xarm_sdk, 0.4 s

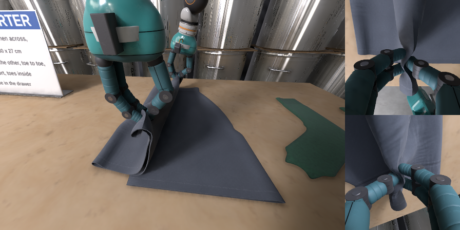R 522 -435 891, 25 5 -97, 85 47 24, 0, tips 0 -10 145, 12 2 146, -12 3 146. L 333 -154 933, 5 -8 -100, -80 -60 1, 0, tips 0 12 145, 12 -3 147, -12 -2 145. Base. Head -45 35. Camera 170 -62 1052, 58 -58 -57, -71 -71 0
right.set_servo_cartesian([522.3, -434.6, 890.7, 165.8, 4.5, 117.9])
right.set_gripper_position(0)
right.move_thumb(0.0, -10.2, 144.7)
right.move_index(11.5, 2.0, 146.3)
right.move_middle(-11.5, 2.6, 146.0)
left.set_servo_cartesian([333.1, -153.8, 932.9, 179.4, -5.2, -53.3])
left.set_gripper_position(0)
left.move_thumb(0.0, 11.5, 144.9)
left.move_index(11.5, -3.1, 147.0)
left.move_middle(-11.5, -1.6, 145.4)
base.move(0.0, 0.0, 0.0)
head.move(-44.9, 34.9)

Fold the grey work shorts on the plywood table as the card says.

right.set_servo_cartesian([523.5, -433.6, 890.4, 165.8, 4.5, 117.9])
right.move_thumb(0.0, 17.0, 128.6)
right.move_index(11.5, -19.6, 133.4)
right.move_middle(-11.5, -18.7, 133.8)
left.set_servo_cartesian([334.4, -152.7, 932.6, 179.4, -5.2, -53.3])
left.move_thumb(0.0, -16.6, 128.6)
left.move_index(11.5, 20.8, 132.8)
left.move_middle(-11.5, 17.4, 134.6)
base.move(-0.3, -0.3, 0.0)
head.move(-44.8, 34.9)
